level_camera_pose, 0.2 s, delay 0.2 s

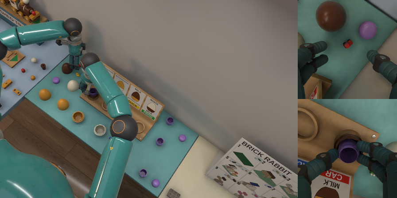R -100 1158 589, 0 100 0, -99 0 13, 26, tips 0 -21 145, 12 21 146, -12 22 146. L -183 1160 747, -1 100 0, 15 0 99, 60, tips 0 39 145, 12 -38 147, -12 -38 147. Base. Camera 1216, 12 89 44, 99 -13 0
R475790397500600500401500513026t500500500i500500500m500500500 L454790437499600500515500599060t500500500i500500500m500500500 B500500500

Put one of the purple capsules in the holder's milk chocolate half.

R475789397500600500401500513027t500498500i500501500m500502500 L454790437499600500515500599035t500487500i500513500m500513500
